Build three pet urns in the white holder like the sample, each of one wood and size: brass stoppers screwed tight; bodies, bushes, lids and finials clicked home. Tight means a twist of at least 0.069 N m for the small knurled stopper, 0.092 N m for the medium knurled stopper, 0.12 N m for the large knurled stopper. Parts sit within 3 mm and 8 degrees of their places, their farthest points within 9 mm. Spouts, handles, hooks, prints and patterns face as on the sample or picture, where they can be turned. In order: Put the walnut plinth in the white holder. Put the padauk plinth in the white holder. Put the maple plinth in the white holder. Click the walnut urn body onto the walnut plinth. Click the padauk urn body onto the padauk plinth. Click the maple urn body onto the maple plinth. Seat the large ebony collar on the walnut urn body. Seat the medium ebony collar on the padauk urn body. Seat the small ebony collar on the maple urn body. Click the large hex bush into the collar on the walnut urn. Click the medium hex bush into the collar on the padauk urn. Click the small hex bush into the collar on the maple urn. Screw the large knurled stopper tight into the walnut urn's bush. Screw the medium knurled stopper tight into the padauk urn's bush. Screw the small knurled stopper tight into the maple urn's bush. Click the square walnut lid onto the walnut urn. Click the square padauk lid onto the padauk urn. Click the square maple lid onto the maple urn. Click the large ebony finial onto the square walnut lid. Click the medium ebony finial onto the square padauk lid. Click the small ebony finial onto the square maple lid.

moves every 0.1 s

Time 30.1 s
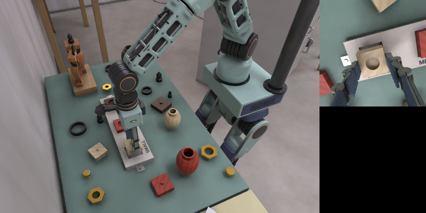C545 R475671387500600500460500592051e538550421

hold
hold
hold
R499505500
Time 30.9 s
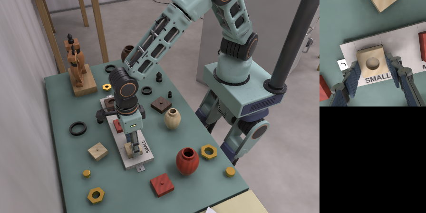C545 R475676387500600501460499591051e536552420

R500508500499499500500
hold
R500501500500500500500
hold
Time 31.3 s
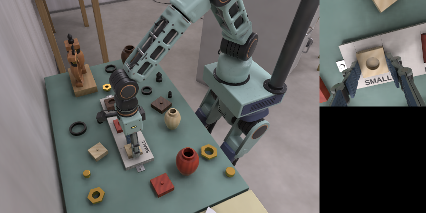C545 R475678387500600500459500591051e535553420

hold
R500500500500500500512
hold
hold
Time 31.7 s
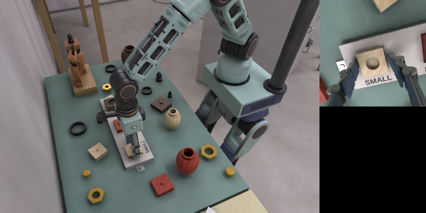C545 R475678387500600500459500591063e535553419

hold
hold
hold
R500490502500500500506
R500480506
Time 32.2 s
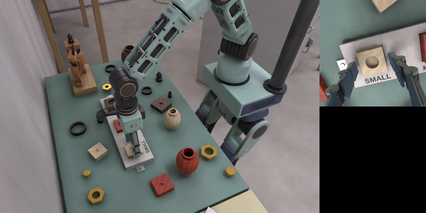C545 R475675387500600500459500591067e535552420

R499477520
R498481534
R496485545
R496487551
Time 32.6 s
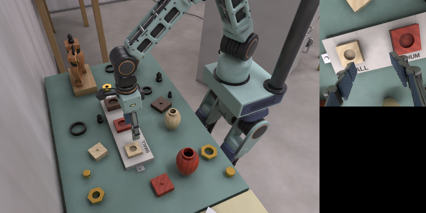C545 R474667403500600500459500591069e539546429

R496487554
R496488554
R496488554
R496488554
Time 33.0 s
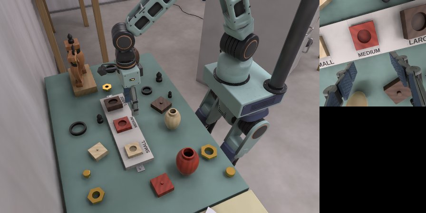C545 R472663424500600500459500591069e541541441

R496488553
R496488555500501500500
R496488554
R496488554
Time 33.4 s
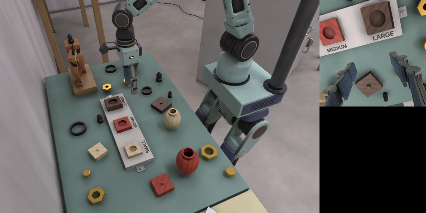C545 R470657450500600499460501592069e543538450

R496488554
R496488554e498500510
R496488554
R496488554
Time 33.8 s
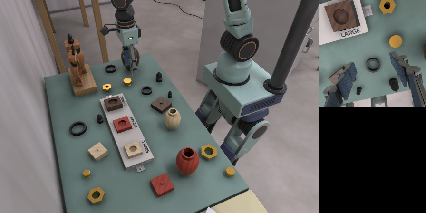C545 R468651474500600499460501592069e542538455

R495488554
R495488554
R496489553
R496489553
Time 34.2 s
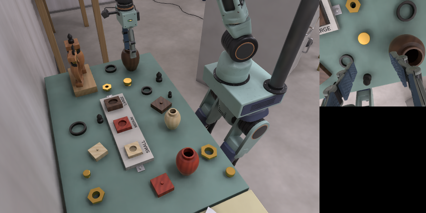C545 R466646497500600499460501592069e538539461

R497491547
R497493540
R498502526
R499509513
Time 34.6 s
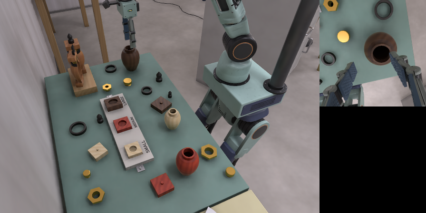C545 R465645511501600499460501592069e532542466

R499508504
hold
hold
hold
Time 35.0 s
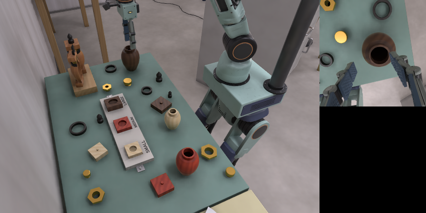C545 R465647512500600500460500592069e531542467

R497502505
R494505510500501500500
R494513509
R497519505
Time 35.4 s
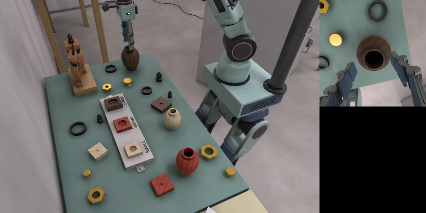C545 R463650516501600500461500592069e527544468

R499517502
R500512501
R500507500
hold
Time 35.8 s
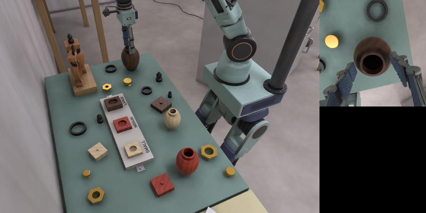C545 R462655516500600500461500592069e525546469

hold
R501499500500500501468
hold
R500500500500500500500
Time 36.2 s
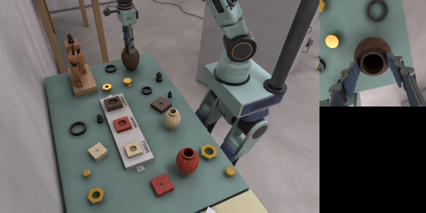C545 R463655516500600500461500592050e526545469

hold
hold
hold
hold
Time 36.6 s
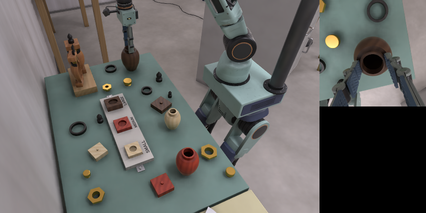C545 R462655516500600500461500592048e525546469

hold
R500491499
R499483496
R497480485
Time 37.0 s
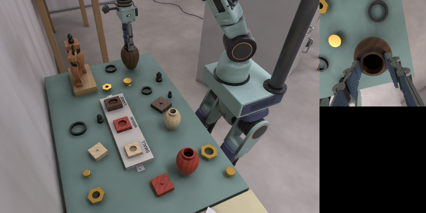C545 R462650515500600500461500592048e527545468

R494483473
R492487460
R491490454
R491493451
